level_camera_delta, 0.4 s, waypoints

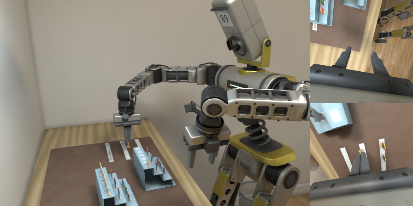R -127 502 1103, 0 100 -1, -96 -1 -26, 0. L 124 385 696, -6 94 34, 96 -3 26, 52. Base. Camera 605, -1 29 96, 100 2 0

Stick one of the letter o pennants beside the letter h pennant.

R537457412500499500500 L500500499 B500500500
